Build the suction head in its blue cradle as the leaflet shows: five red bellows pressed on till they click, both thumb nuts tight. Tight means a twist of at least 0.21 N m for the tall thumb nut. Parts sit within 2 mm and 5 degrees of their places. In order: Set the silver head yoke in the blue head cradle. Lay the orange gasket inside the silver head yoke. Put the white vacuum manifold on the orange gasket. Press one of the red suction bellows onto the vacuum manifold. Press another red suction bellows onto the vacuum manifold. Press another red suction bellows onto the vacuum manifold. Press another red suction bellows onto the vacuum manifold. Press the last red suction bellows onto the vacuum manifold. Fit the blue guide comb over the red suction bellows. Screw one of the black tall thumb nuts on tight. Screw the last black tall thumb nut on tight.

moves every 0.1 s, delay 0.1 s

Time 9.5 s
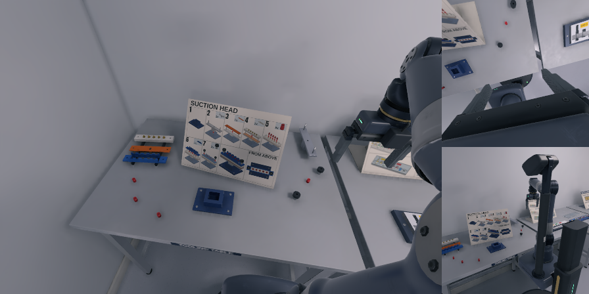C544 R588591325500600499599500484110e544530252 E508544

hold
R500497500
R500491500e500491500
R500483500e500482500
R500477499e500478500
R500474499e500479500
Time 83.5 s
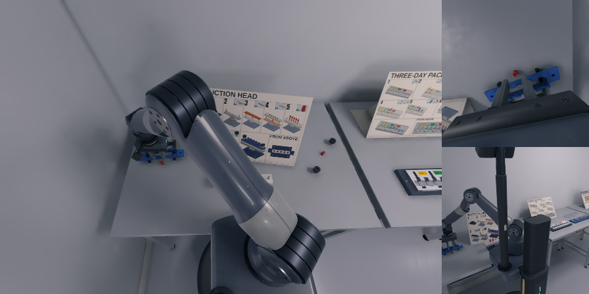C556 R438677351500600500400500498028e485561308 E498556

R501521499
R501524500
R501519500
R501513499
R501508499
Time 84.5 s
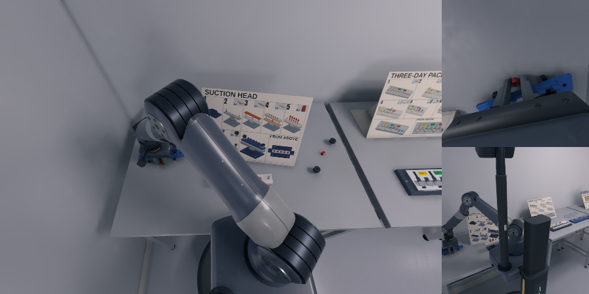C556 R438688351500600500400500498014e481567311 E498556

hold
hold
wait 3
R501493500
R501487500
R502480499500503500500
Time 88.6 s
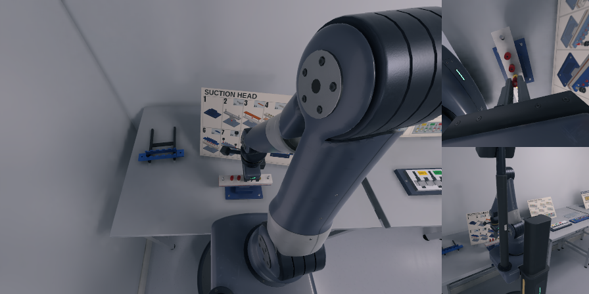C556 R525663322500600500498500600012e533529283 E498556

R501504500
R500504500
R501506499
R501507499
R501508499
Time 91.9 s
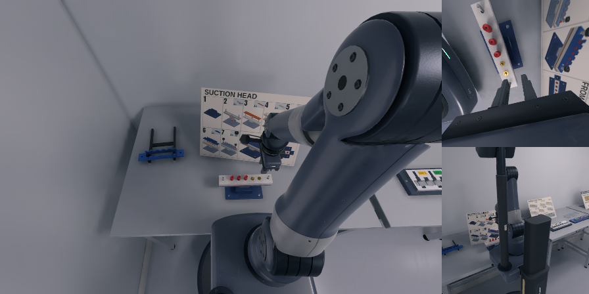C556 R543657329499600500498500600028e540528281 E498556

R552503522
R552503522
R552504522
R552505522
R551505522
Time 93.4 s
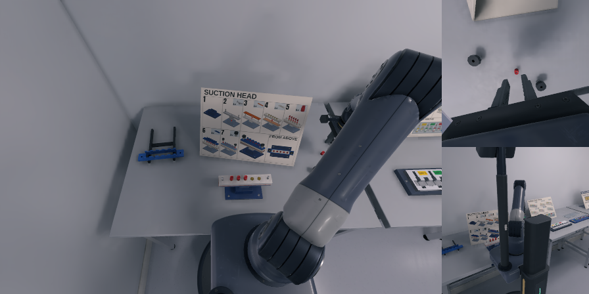C556 R618673361499600500498500600028e580555313 E498556

R500507499
R499504499
hold
hold
hold
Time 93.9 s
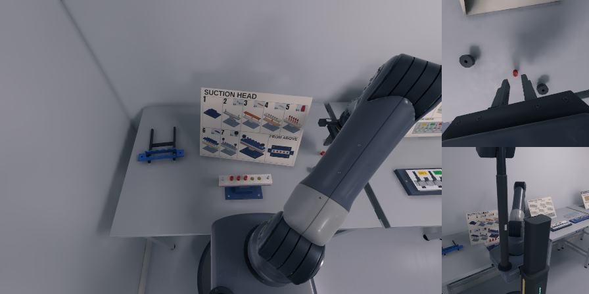C556 R619677361500600500498500600028e581557315 E498556

hold
hold
R499499499
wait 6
R499511499
R499522499
R499524499
R499519500
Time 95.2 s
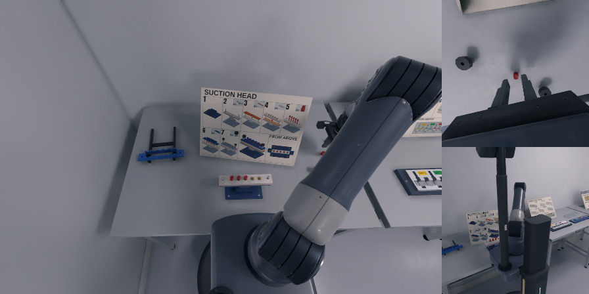C556 R618682361499600500498500600028e582560316 E498556

R499513499
R500507499
R500503499
hold
hold
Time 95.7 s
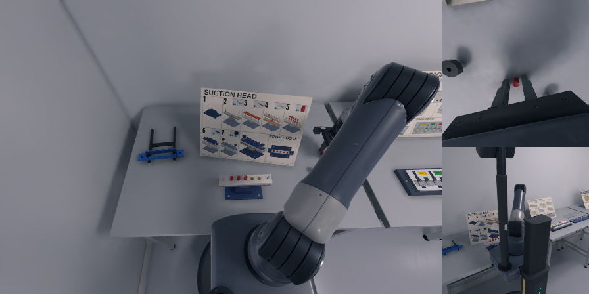C556 R618689361500600500498500600028e584564319 E498556

R499499499500500499472
hold
R500499500500500500500
hold
hold
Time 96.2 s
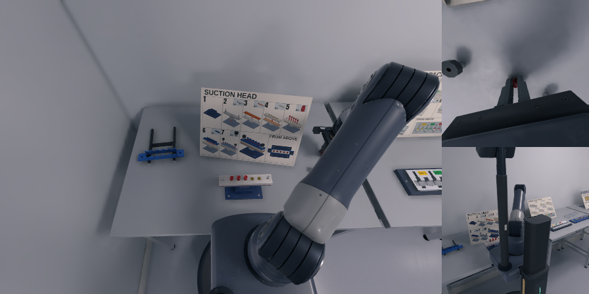C556 R618688361500600500498500600011e584564319 E498556

hold
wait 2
R499494499
R499487499
R498479498
R495474497
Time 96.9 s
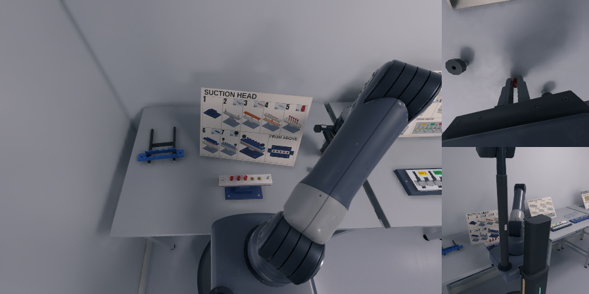C556 R618685361500600500498500600011e583562318 E498556

R485467493
R473464487
R463468482
R456475479
R453482478
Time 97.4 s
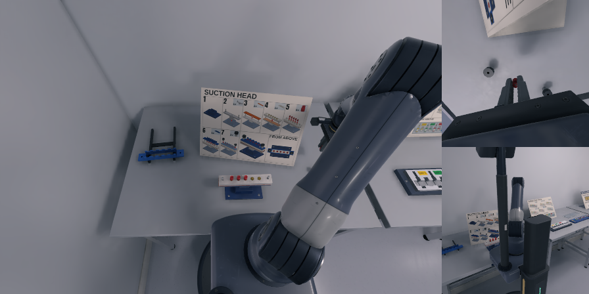C556 R605668355501600500498500600011e573548309 E498556

R451485477
R451488477
R450489476
R451491477
R451492477
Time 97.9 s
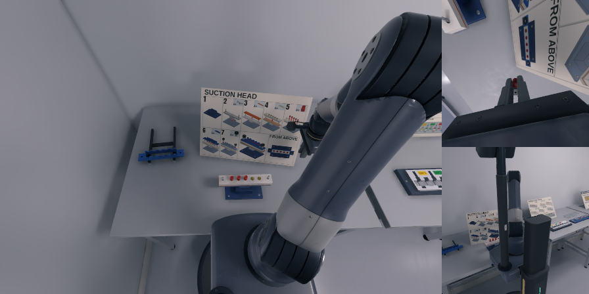C556 R576660342501600500498500600011e554534295 E498556

R451493477
R450493476
R451494477
R450496477
R450498477
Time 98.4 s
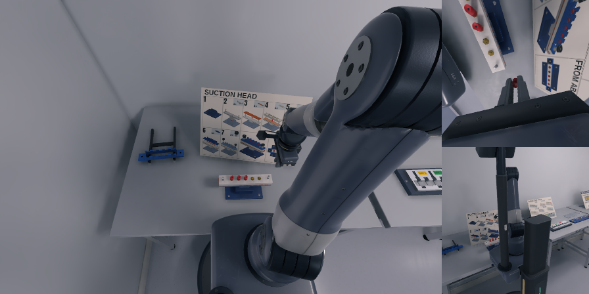C556 R548657330501600500498500600011e541528282 E498556

R454500479
R463504483
R474508488
R486511494
R495510499
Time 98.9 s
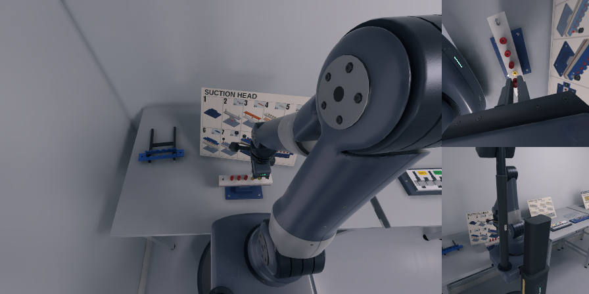C556 R532659322501600500498500600011e537527278 E498556

R499507500
R500505500500500501500
hold
hold
hold
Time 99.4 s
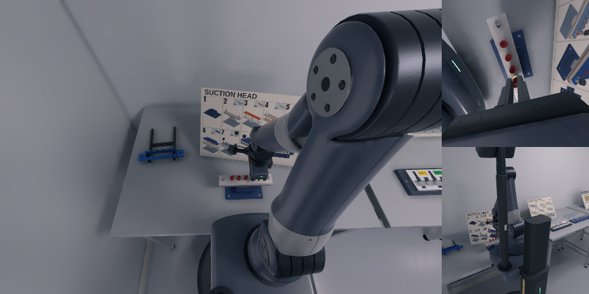C556 R531662322500600500498500600011e536528283 E498556

hold
R501500500
hold
R501500500
R501500500
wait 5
R501501500
R501503500
R500504500
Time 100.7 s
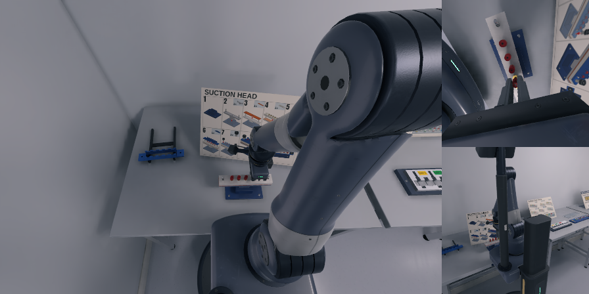C556 R531663322500600500498500600011e536529284 E498556

R500504499
R500504499
R501504500
R501506500
R500507500
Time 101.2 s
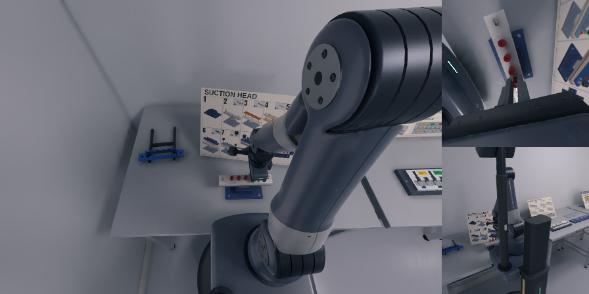C556 R531665322500600500498500600011e535529286 E498556

R500508500
R500509500
hold
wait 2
R501503500
R501501500500500500511
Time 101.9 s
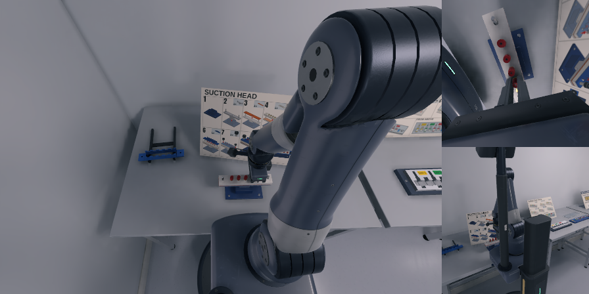C556 R531666322500600500498500600011e535530288 E498556

hold
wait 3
R500499500
hold
hold
hold
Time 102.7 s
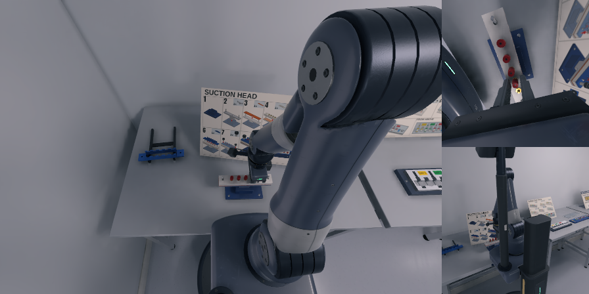C556 R531666322500600500498500600022e535530288 E498556

R500497499
R500494499
R501490500
R503487500500501500506
R510485498500506499500
R521484496500512498500
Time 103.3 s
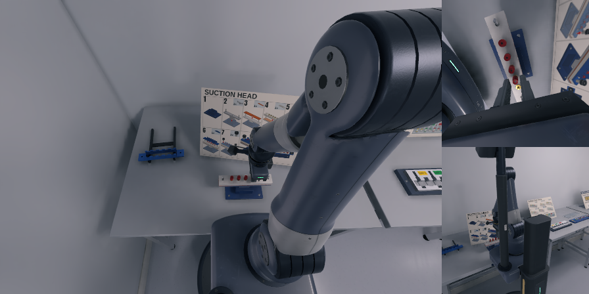C556 R532661322500600500499500600028e536528280 E498556

R537487496499520497500
R549491499499527496500
R554494504498532495500
R556497508498536495500
R555499513497538494500
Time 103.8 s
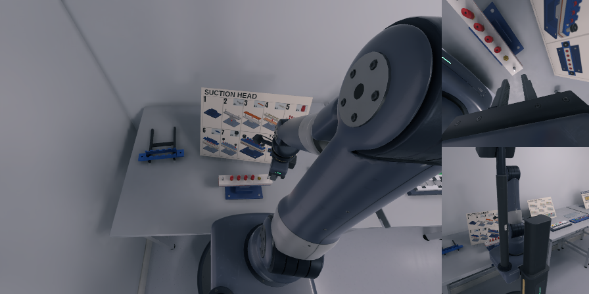C556 R552656322505600497539500592028e541527276 E498556

R555500518495540494500
R551502523495542495500
R548503526494543496500
R544503530493544497500
R541504535493546498500
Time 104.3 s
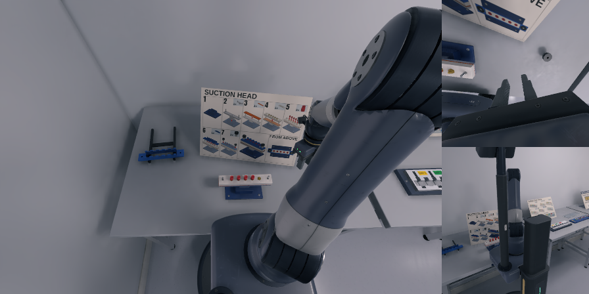C556 R583656333505598482595501532028e557535297 E498556

R536505537493546499500
R533505540493546500500
R528505545494546501500
R523505548494547503500
R519506551495547504500
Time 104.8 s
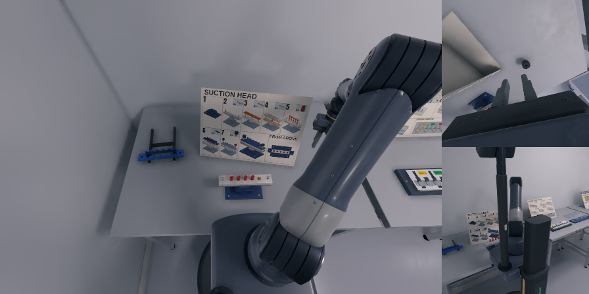C556 R599659352486595472589500455028e571550313 E498556

R515506554496547505500
R510506556497545506500
R506506558498544506500
R501507559500543506500
R497507560501542506500
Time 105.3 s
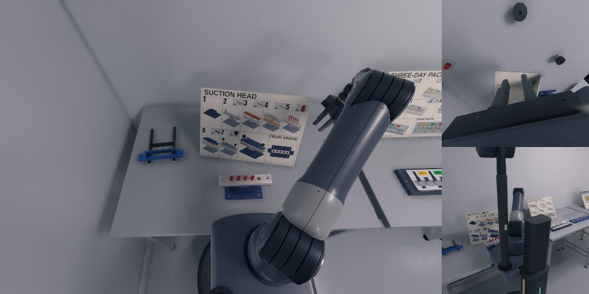C556 R607662382459590488525499403028e585574326 E498556

R493508560502539506500
R490509559503537505500
R485511557503535504500
R482512552503531504500
R484513539503524503500
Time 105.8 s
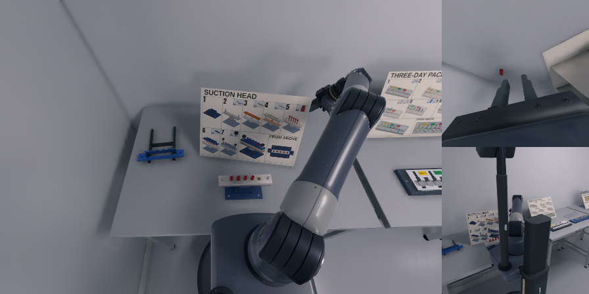C556 R603668413453586523454499411028e586589333 E498556

R488513526503517501500
R492512515503510500500
R496509506502505500500
R499506501
R499504500
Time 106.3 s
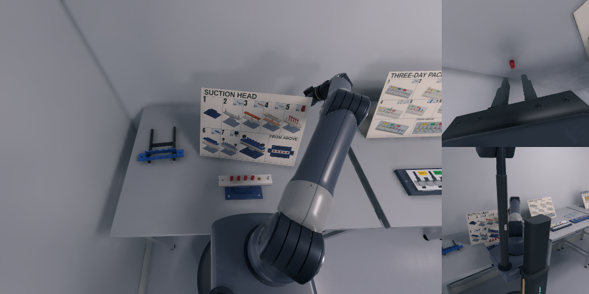C556 R598676426459583538431499428028e582593337 E498556

hold
hold
hold
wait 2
R499498498
hold
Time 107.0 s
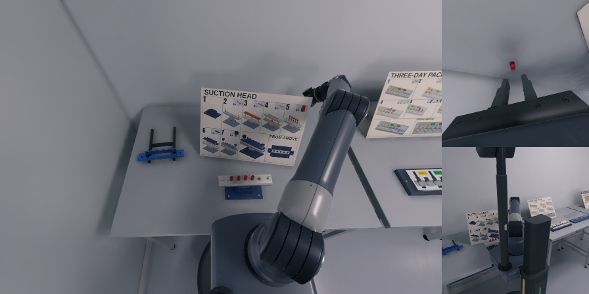C556 R598677426459583538431500428028e582593337 E498556

hold
hold
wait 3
R500511500
R500522501500501500500
R500524501
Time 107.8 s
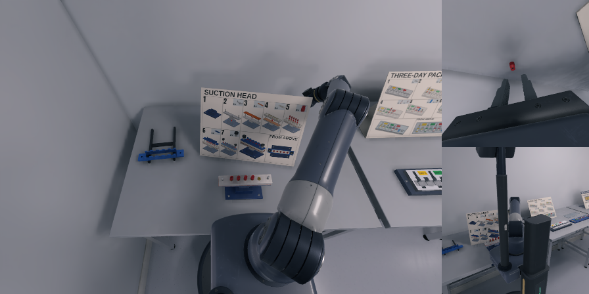C556 R598678427460583538431500427028e582594337 E498556

R500518500
R500513499
R500507499
hold
hold
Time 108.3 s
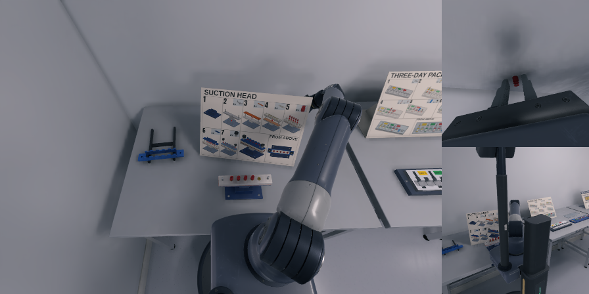C556 R598688427460583539431500428028e583601338 E498556

R499499499500500500472
hold
hold
hold
R500499499
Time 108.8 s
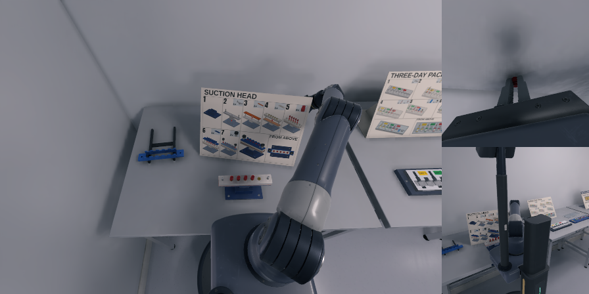C556 R598688427460583539431500428011e583601338 E498556

hold
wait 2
R500493499
R500487499
R501480497
R502474492
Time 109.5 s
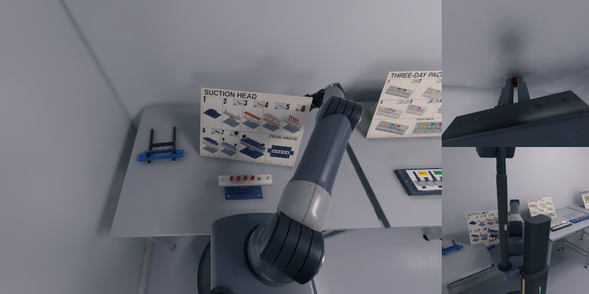C556 R598685427460583539431500428011e583599338 E498556

R506468480
R509465467
R508470457
R506476451
R502481447
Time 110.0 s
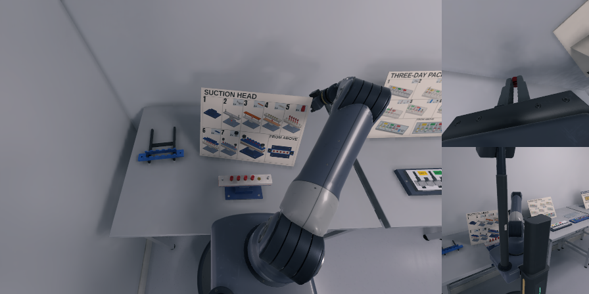C556 R601669412460583539430500428011e583573327 E498556

R499484445
R495487445
R492488445
R489490446
R485491445500497500500
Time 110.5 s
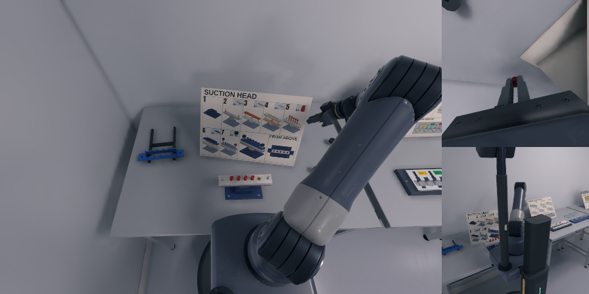C556 R599661383460583539430500428011e581553310 E498556

R481492446500486500500
R477493447499473500500
R476494450499460500500
R476495454499452500500
R477496458499449500500
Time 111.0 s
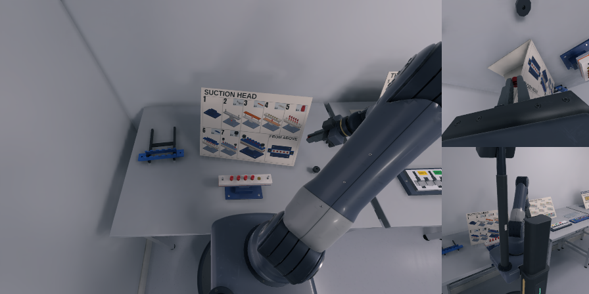C556 R588657355447583518469501405011e577546303 E498556

R478496461499448500500
R479496464499448500500
R480497467499448500500
R480497469499447500500
R481498472499448500500
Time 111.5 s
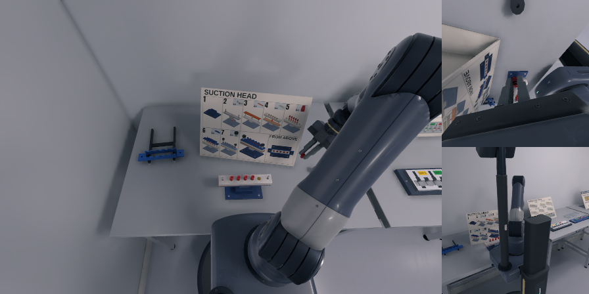C556 R577655337453583471552501415011e570545306 E498556

R482498475500449499500
R481498478500448499500
R480498480500448500500
R479499483499449500500
R478499485500449500500
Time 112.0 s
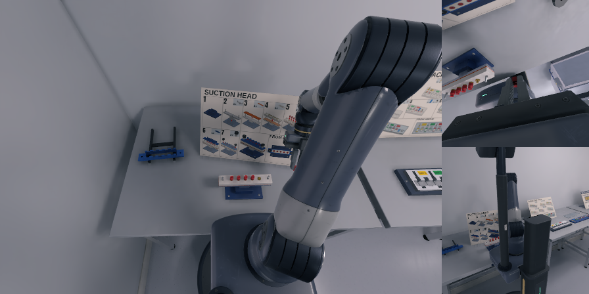C556 R567654324497583445600500495011e552539306 E498556

R476500489500450500500
R473501492500450500500
R470502496500450500500
R467504499500451500500
R465506502500454501500
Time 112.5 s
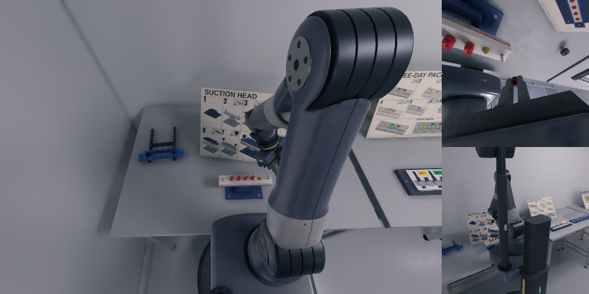C556 R551654319548583471552500585011e530532294 E498556

R469508505500462501500
R476510506500473501500
R486511505500483501500
R495510502500491501500
R499507501
